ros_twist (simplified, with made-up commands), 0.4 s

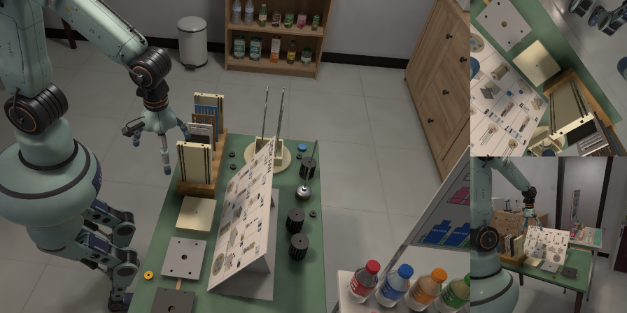R 295 -179 346, 0 0 -100, 0 100 0, 142, tips 0 -82 147, 71 41 147, -71 41 147. Base. Camera 291 -905 1041, 19 67 -72, 97 -25 3

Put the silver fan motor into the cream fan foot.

twist: {linear: {x: 0.004, y: 0.001, z: 0.030}, angular: {x: 0.00, y: 0.00, z: 0.00}}
gripper: {position: 0.142}
thumb: {thumb_x: 0.000, thumb_y: 0.000, thumb_z: 0.000}
index: {index_x: 0.000, index_y: 0.000, index_z: 0.000}
middle: {middle_x: 0.000, middle_y: 0.000, middle_z: 0.000}
cmd_vel: {linear: {x: 0.000, y: 0.000}, angular: {z: 0.000}}
